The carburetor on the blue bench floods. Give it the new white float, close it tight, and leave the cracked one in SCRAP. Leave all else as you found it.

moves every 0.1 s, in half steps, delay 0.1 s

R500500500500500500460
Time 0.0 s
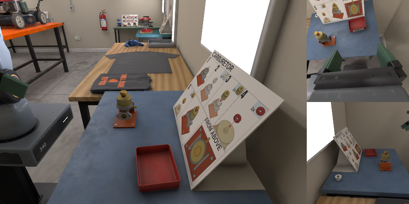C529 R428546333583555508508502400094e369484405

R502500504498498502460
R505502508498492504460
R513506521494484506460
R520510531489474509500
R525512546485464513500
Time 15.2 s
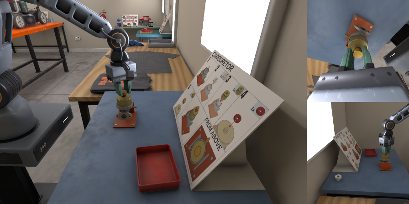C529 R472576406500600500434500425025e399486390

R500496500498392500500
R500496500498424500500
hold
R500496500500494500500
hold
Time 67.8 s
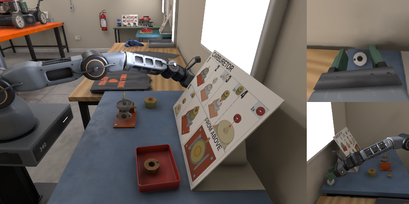C529 R563594463586547519522500402059e445553417

R500530500
R500528500
R500520500
R502510500
R500504500
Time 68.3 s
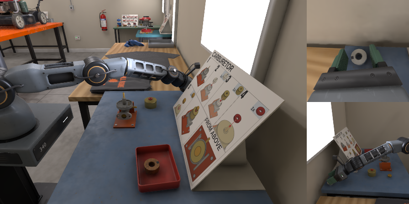C529 R563600463586547519522500402059e445559418

hold
hold
R500498500500500500495
hold
R500500500
hold
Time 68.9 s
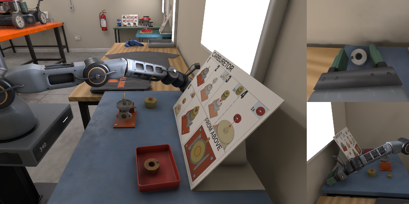C529 R563600463586547519522500402056e445559418

R500500500500500500495
hold
R500500500500500500495
hold
R500500500500500500495
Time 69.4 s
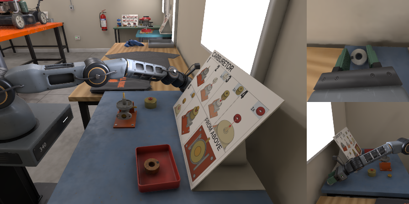C529 R563600463586547519522500402044e445559418

hold
R500500500500500500495
hold
hold
R498490498
R494480498500502502500
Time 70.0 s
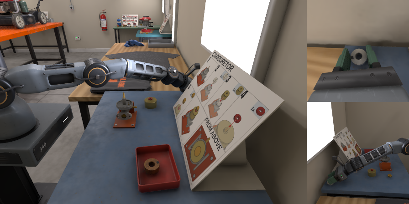C529 R563600463586547519522500402043e445558418

R482464495501508510500
R466456492503516518500
R445446484506526524500
R427444479508534529500
R416444474508542529500
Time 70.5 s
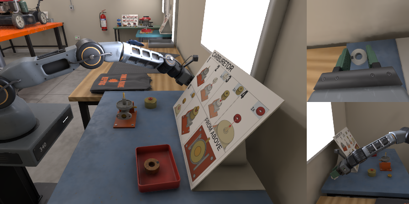C529 R552588460580560507504506400043e440534418

R410450468508546527500
R409456460506548522500
R409460454505550518500
R409464448503552516500
R408468444501554514500
